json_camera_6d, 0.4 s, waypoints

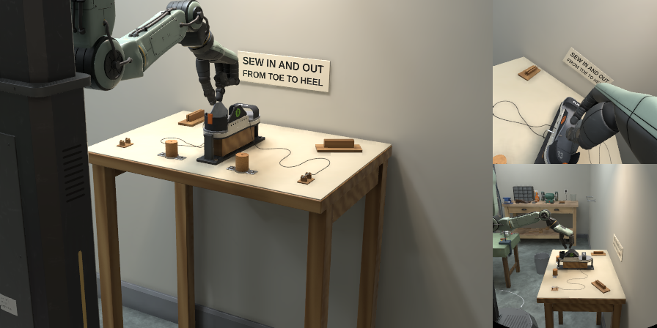R -77 -172 1804, 5 92 39, 57 -34 75, 1, tips 20 42 148, 21 70 150, 8 53 90, -14 48 80. Base. Camera 1380, 1 -95 -33
{"arm": {"position": [-0.077, -0.172, 1.804], "rotation": [-0.822, -0.186, 0.539, 0.568, -0.345, 0.747], "gripper": 0.001, "thumb": [0.020, 0.042, 0.148], "index": [0.021, 0.070, 0.150], "middle": [0.008, 0.053, 0.090], "ring": [-0.014, 0.048, 0.080]}, "base": [0.000, 0.000, 0.000]}

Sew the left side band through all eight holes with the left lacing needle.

{"arm": {"position": [-0.075, -0.121, 1.820], "rotation": [-0.821, -0.190, 0.538, 0.569, -0.348, 0.745], "gripper": 0.000, "thumb": [0.020, 0.042, 0.148], "index": [0.021, 0.070, 0.150], "middle": [0.008, 0.053, 0.090], "ring": [-0.014, 0.048, 0.080]}, "base": [0.000, 0.000, 0.000]}
